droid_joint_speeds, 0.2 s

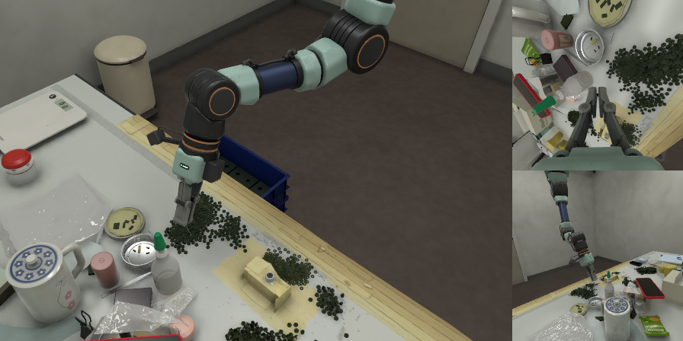R joints 82 11 84 11 -71 60, 111 -493 99, 23 -37 -90, -55 72 -44, 3. Torso joints 366. Base. Camera 647 -597 739, -65 30 -70, 41 91 1

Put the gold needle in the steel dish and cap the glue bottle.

[0.16, 0.39, -0.76, 0.09, 0.38, 0.39, 0.99, 0.000, 0.000, 0.000, 0.00]
